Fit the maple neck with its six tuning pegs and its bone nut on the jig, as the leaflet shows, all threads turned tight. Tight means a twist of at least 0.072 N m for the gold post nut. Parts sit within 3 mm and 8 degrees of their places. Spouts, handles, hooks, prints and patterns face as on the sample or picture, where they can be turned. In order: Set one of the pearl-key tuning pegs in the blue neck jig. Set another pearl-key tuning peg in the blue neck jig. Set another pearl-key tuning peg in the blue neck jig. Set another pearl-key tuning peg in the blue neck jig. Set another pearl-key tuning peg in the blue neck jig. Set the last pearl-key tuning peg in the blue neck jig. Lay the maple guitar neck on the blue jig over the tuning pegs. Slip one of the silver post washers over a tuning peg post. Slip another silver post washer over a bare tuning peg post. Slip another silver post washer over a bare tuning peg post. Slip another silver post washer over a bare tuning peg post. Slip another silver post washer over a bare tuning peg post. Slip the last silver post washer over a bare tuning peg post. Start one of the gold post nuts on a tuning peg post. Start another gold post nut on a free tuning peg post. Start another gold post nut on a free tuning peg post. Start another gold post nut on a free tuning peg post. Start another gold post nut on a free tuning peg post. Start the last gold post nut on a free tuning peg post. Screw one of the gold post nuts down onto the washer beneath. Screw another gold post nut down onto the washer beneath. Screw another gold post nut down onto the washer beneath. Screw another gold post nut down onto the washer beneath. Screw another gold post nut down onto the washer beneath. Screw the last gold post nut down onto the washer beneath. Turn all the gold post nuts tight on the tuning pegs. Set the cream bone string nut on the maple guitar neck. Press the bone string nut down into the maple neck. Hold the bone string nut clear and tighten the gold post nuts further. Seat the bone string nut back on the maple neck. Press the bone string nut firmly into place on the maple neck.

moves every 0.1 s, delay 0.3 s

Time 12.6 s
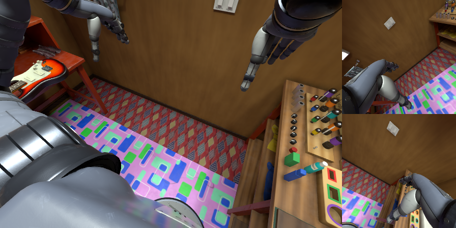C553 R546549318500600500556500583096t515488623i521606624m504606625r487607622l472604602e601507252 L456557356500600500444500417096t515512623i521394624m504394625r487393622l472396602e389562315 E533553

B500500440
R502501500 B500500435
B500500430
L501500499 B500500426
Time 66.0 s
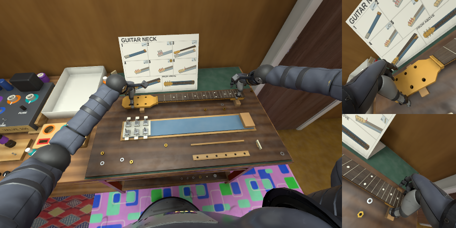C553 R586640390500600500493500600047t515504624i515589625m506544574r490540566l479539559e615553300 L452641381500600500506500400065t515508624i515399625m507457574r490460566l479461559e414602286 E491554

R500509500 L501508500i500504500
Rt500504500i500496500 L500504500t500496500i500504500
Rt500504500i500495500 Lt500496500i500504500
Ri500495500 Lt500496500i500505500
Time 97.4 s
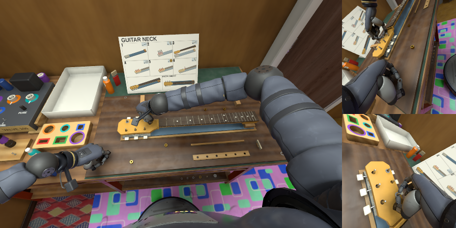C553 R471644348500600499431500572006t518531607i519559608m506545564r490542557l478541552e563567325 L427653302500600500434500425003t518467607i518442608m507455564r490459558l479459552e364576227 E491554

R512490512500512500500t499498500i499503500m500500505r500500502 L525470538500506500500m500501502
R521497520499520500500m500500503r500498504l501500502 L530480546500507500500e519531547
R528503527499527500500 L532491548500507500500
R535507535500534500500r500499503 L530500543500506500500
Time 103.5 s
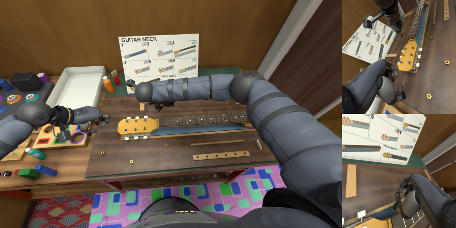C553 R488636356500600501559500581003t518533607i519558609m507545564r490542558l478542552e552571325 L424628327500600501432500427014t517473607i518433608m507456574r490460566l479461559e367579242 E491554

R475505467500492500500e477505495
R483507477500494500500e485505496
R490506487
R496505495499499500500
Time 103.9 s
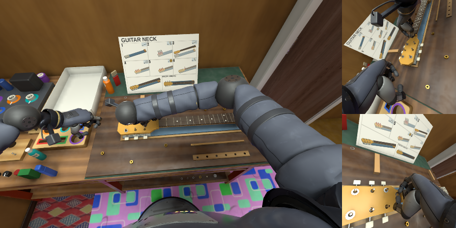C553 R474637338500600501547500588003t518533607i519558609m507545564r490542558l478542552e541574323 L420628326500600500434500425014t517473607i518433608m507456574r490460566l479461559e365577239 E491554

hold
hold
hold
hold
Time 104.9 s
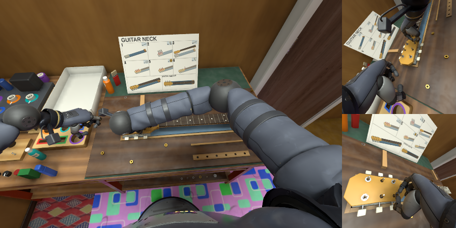C553 R472640335500600500544500590003t518533607i519558609m507545564r490542558l478542552e539576322 L420628326500600500434500425014t517473607i518433608m507456574r490460566l479461559e365577239 E491554

R500507499
hold
hold
Rt500502499i500497498
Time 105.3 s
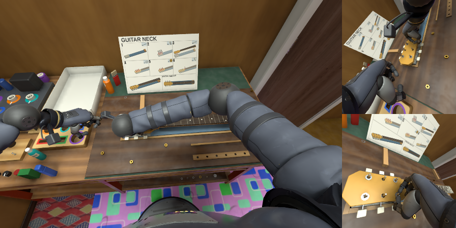C553 R472644335500600500544500590003t518533607i519558609m507545564r490542558l478542552e539578321 L420628326500600500434500425014t517473607i518433608m507456574r490460566l479461559e365577239 E491554

Rt500500499i500499500
Rt500498500i500502500
Rt500497501i500503500
Rt500495500i500507500m500500501r500500501l500500501
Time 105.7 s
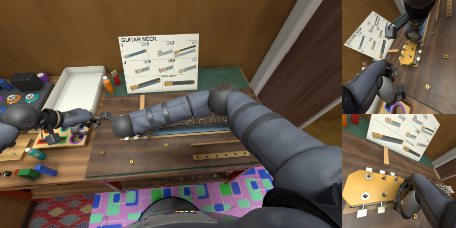C553 R472644335500600500544500590003t518533607i518558608m507545564r490542558l478542552e539578321 L420628326500600500434500425014t517473607i518433608m507456574r490460566l479461559e365577239 E491554

Rt500498500i499506500m500499505r500500503
Rm500500506r500500504l501497503
Rm500500506r500499503l500499503
Ri500500499m500500505r500500502l500499502
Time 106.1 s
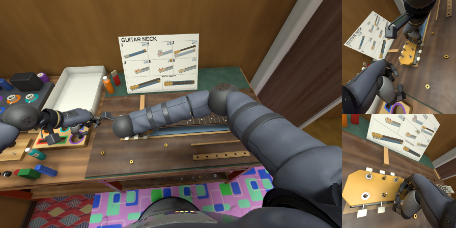C553 R472644335500600500544500590010t518528607i518564608m507544566r490541559l478542553e539578321 L420628326500600500434500425014t517473607i518433608m507456574r490460566l479461559e365577239 E491554

Rr500500502l500500502
R500497500m500500502 L501502503500499500500
R500491500r500500502l500500502 L502503507500496500500
R507488499500498500500r500500502 L504506515500490500500
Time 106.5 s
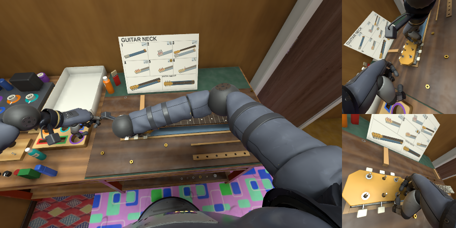C553 R472644335500600500544500590010t518529607i518565608m507544573r490541562l478540556e539578321 L420628326500600500434500425014t517473607i518433608m507456574r490460566l479461559e365577239 E491554

R519488497500496500500l500500502 L506509524500483500500
R535493495500494500500t499498499i499502500r500499501e535490508 L508512536500476500500
R550498494500491500500r500499501e551489507 L511515546500470501500
R559502492500489500500l501500501e562487504 L513517554501465501500
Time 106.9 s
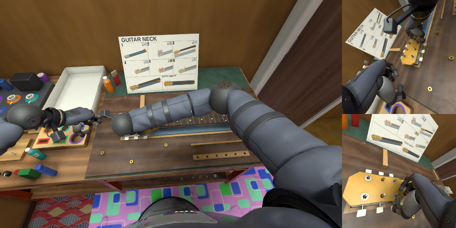C553 R474640335500600500542500591010t518529607i518565607m507544574r490541565l478540558e544576322 L421630330500600500442500418014t517473607i518433608m507456574r490460566l479461559e368582244 E491554

R563504491500488500500t500499500e567487498 L514519559501461501500
R564504490500487500500e570486491 L514519560501459501500
R564504489499487500500e572484484 L513520561501459501500
R563503490499488500500e570483476 L513519559501461501500
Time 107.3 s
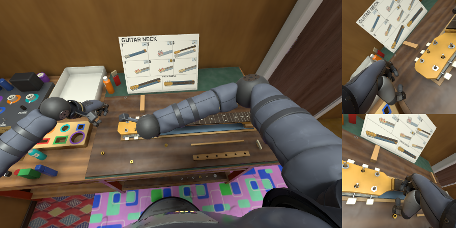C553 R495639331500600501530500596013t517527606i517567608m507544574r490540566l479539559e568571323 L425636351500600500485500401014t517473607i518433608m507456574r490460566l479461559e383596261 E491554

R563504490500488499500e569482468 L512518555500463501500
R563503490500488500500e569480457 L511515549501467501500
R563504490500488500500e571483443 L509513540501472501500
R563503490500488500500e568486428 L507510530501479501500
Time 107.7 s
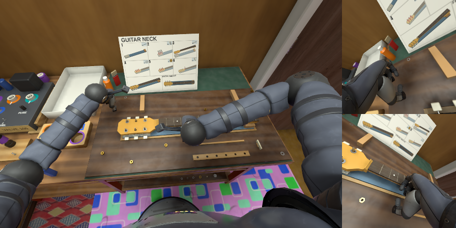C553 R522640327500600500511500599013t517527606i517567608m507544574r490540566l479539559e598564313 L431644376501600499542499409014t517473607i518433608m507456574r490460566l479461559e410602283 E491554

R564504489500488500500e561487415 L504507519501486501500
R565503489500488500500 L502504510500492501500
R565503490500488500500 L500502504
R564503490500488500500
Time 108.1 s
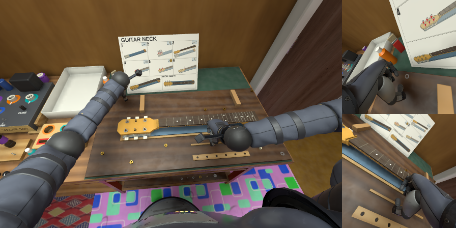C553 R552642321500600500490500600013t517527606i517567608m507544574r490540566l479539559e626557283 L435649392500600500573500432014t517473607i518433608m507456574r490460566l479461559e430594297 E491554

R563504490500487500500
R557503491500489500500
R544502494500492500500
R532502496500493500500
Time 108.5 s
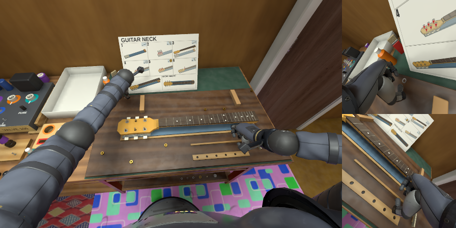C553 R577643317500600500475500597013t517527606i517567608m507544574r490540566l479539559e636549249 L435649394500600500575500434014t517473607i518433608m507456574r490460566l479461559e432592299 E491554

R527502496500494500500
R526502496500494500500
R523502496500495500500
R518502497500497499500
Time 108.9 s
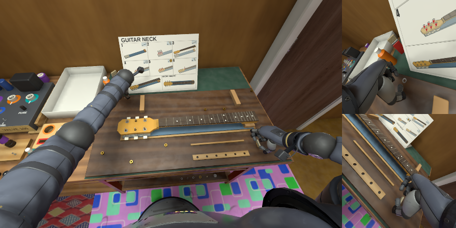C553 R595643314499600500463500593013t517527606i517567608m507544574r490540566l479539559e636541241 L435649393500600500575500434014t517473607i518433608m507456574r490460566l479461559e432592299 E491554

R515502498500498499500
R514502498500497500500
R514502497500497500500
R514503497500497500500
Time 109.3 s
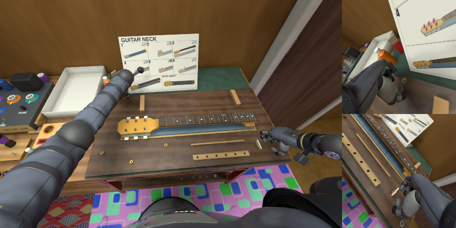C553 R604643313500600500457500591013t517527606i517567608m507544574r490540566l479539559e635533247 L435649393500600500575500434014t517473607i518433608m507456574r490460566l479461559e432592299 E491554

R514502497500497500500
R514502496499497500500
R517503497500497500500
R528507495500495500500e498500511
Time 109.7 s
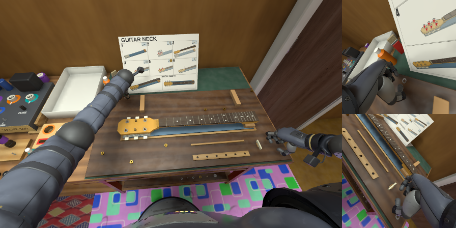C553 R610644312500600500453500588013t517527606i517567608m507544574r490540566l479539559e633527254 L435650393500600500575500434014t517473607i518433608m507456574r490460566l479461559e432592299 E491554

R535511494500493500500e500506510
R527513495500494500500
R514513498500497500500
R504508499
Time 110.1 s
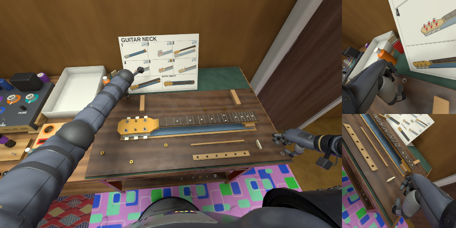C553 R622646309500600500447500585013t517527606i517567608m507544574r490540566l479539559e632527259 L435650393500600500575500434014t517473607i518433608m507456574r490460566l479461559e433592299 E491554

R501503499
R499501500
hold
hold
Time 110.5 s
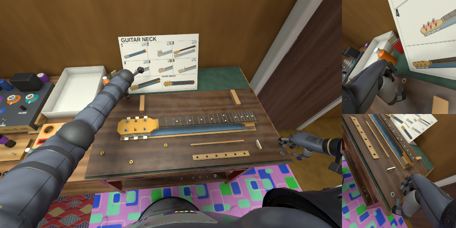C553 R626650309500600500444500583013t517527606i517567608m507544574r490540566l479539559e633530260 L435650393500600500575500434014t517473607i518433608m507456574r490460566l479461559e432592299 E491554

hold
hold
hold
R499500499
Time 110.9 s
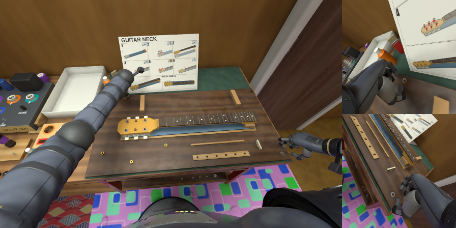C553 R625650309500600500444500583013t517527606i517567608m507544574r490540566l479539559e633530260 L435650393500600500575500434014t517473607i518433608m507456574r490460566l479461559e432592299 E491554

hold
hold
hold
R499504500 L500504501
R497508500 L500508502
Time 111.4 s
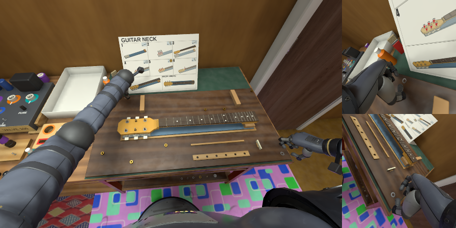C553 R625649309500600500444500583013t517527606i517567608m507544574r490540566l479539559e633530260 L435650393500600500575500434014t517473607i518433608m507456574r490460566l479461559e432592299 E491554

R496513500 L500513504
R496515501 L500515504
R497513501 L500513503
R499509500t500504500i500496500 L500509501t500495500i500505500
R499506500t500505500i500495500 L499505500
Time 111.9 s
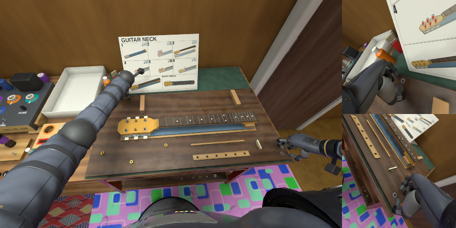C553 R624654309500600500444500583013t517527606i517567608m507544574r490540566l479539559e634534259 L435654395500600499575500434014t517473607i518433608m507456574r490460566l479461559e436590301 E491554

Li500505500
Ri500495500 L500503499i501505500
Rt500501500i500495500 Lt501499500i501505500
Rt500502500i500495500 Lt501498499i501505500
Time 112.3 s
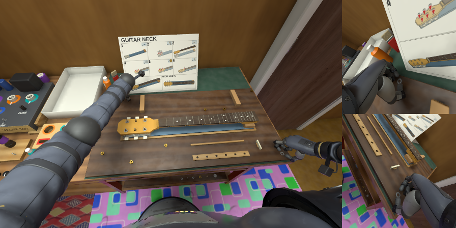C553 R624656309500600500444500583007t517531606i518563608m507544574r490540566l479539559e634537259 L435656395500600500575500434007t517469607i518437608m507456574r490460566l479461559e438589301 E491554

Rt500503500i500495500 Lt500497499i500505500
Rt500502500i500497500 Lt500497500i500505500
Rt501501499i501498499 Lt500500499i500502499
Rt501503497i501496497m500500497r500500497l500500497 Lt501497498i501503498m500500498r500499498l500500498
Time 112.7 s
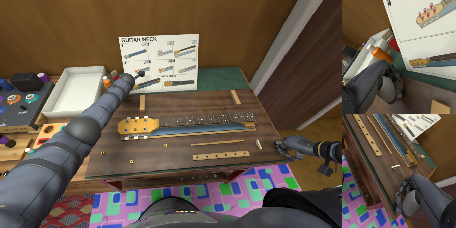C553 R623656309500600500444500583003t517533606i518558608m507544574r490540566l479539559e634537260 L435656395500600500575500434004t518467606i519441608m507456574r490460566l479461559e438589301 E491554

Rt501503498 Lm500500497r500500497
Rt500504498i501495498m500500497r500500497 Lt500496498i501504498m500500497l501500497
Rm500500497r500500497l500500498 Lm500500497r500500497
Rm500500497l500500498 Lm500500497r500500497l501499498
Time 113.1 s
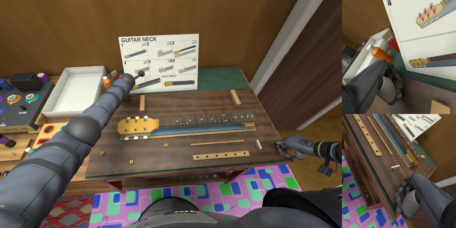C553 R623656309500600500444500583003t518533606i519558608m507544572r490540564l479540558e634537259 L435656395500600500575500434003t518467606i519442608m507456573r490460565l479461558e438589301 E491554

Rm500500497r500500497l500501498 Lm500500497l500500498
Lm500500497r500500497l500500498
Rm500500497r499501498l500501498
L501502500m500500497r499499498l500499498
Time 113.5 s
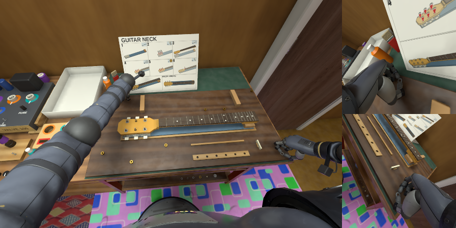C553 R624656309500600500444500583003t518533607i519558608m507544568r491540561l479540555e634537260 L435656395500600500575500434003t518467606i519442608m507456569r491460561l479460555e438589301 E491554

R500499500 L501499500
R500495500r500501499l500500499 L501496500
R498490501 L500491498r500498499l500499499
R494486501 L501486495500501500500
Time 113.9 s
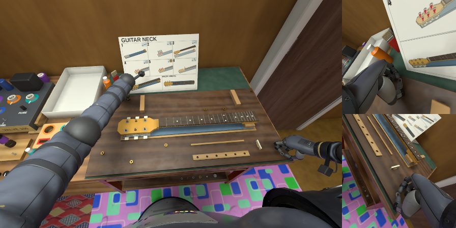C553 R623656309500600500444500583003t518533607i519558609m507544565r490541559l478541553e634536259 L435656395500600500575500434003t518467606i519442608m507456565r490460558l479460553e438589301 E491554

R485480503 L505478488500503500500
R476473506 L510472480500504500500
R467467509 L515471469500506499500e469520479
R461464510 L519472460500508499500e469519476
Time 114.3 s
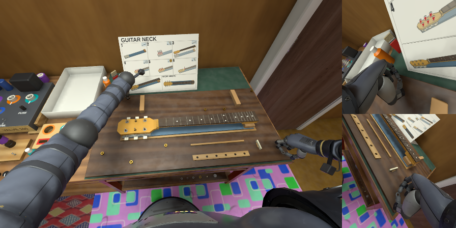C553 R622651309500600500444500583003t518533607i519558609m507544565r490541558l478541552e633530259 L436651393500600500574500433003t518467606i519442608m507456564r490458557l478459552e431593298 E491554

R456466511 L523479453500510500500
R452470512 L526487449499511500500
R448478514 L527496447499511500500
R446485515 L526500448499511500500
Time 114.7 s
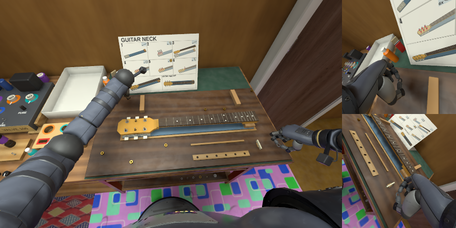C553 R607637314500600500444500583003t518533607i519558609m507544565r490541558l478541552e630519258 L443638379500600501567500426003t518467606i519442608m507456564r490458557l478459552e419602288 E491554

R444492515 L523503454499510500500e488513478
R443497515 L520505462499508500500
R447500515 L513507475499506500500
R453501514 L508507486
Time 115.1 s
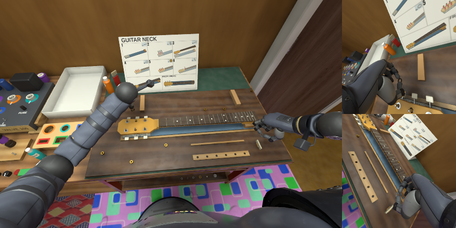C553 R582627321500600500444500583003t518533607i519558609m507544565r490541558l478541552e631522259 L455636355500600501553501415003t518467606i519442608m507456564r490458557l478459552e413610277 E491554

R456502513e504592500 L504506493
R454502513e491602505 L502504497499501500500
R450501514e476595518
R446501515
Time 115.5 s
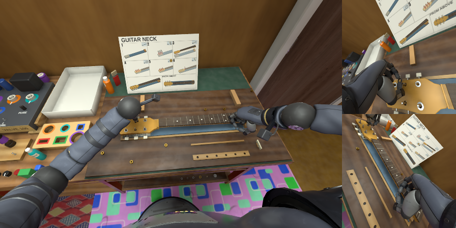C553 R563627326500600500444500583003t518533607i519558609m507544565r490541558l478541552e635553261 L458638347500600500549500413003t518467606i519442608m507456564r490458557l478459552e412612273 E491554

R444501515
R448501513
R457501510
R471501506 L501500499
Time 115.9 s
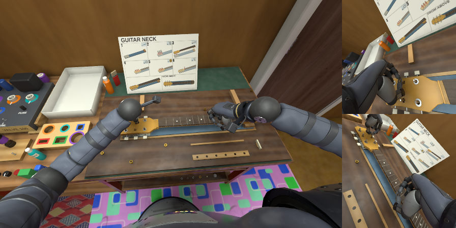C553 R541627333500600500444500583003t518533607i519558609m507544565r490541558l478541552e620589272 L458638347500600500548500412003t518467606i519442608m507456564r490458557l478459552e412612273 E491554

R483500504
R492501502
L500501500
hold
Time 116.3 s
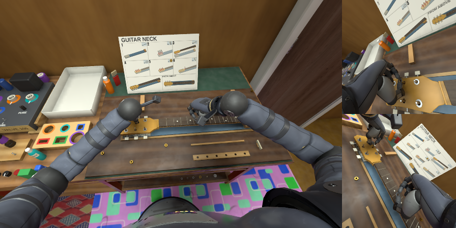C553 R525627337500600500444500583003t518533607i519558609m507544565r490541558l478541552e608599281 L459638347500600499548500412003t518467606i519442608m507456564r490458557l478459552e412612273 E491554

hold
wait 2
R501501500
hold
hold
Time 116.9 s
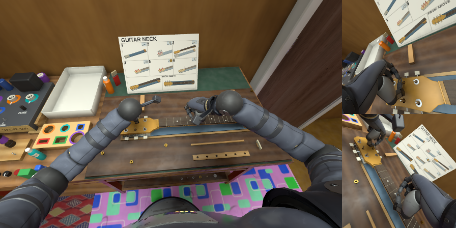C553 R524627338500600500444500583003t518533607i519558609m507544565r490541558l478541552e607600282 L459638347500600499548500412003t518467606i519442608m507456564r490458557l478459552e412612273 E491554

hold
L499505500
L499509500
L500511500
L500510500
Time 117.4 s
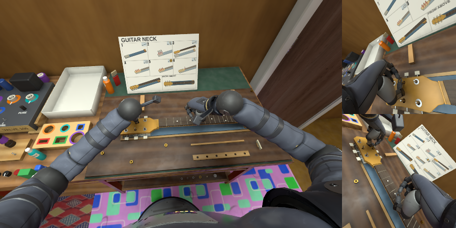C553 R524627338500600500444500583003t518533607i519558609m507544565r490541558l478541552e607600282 L458639347500600499548500412003t518467606i519442608m507456564r490458557l478459552e412612273 E491554

L500510500
L500510500501500500500
L500507500
Ri501494497r500501499
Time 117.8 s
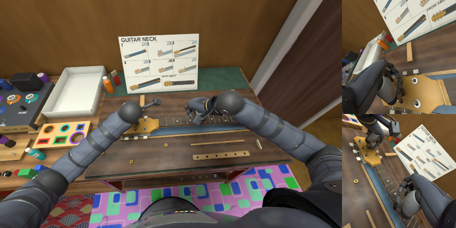C553 R524627338500600500444500583003t518533607i519558609m507544565r490541558l478541552e607600282 L458643347500600499548500412003t518467606i519442608m507456564r490458557l478459552e412613271 E491554

hold
hold
Lt500498499i500503499
Lt500501500i500501500
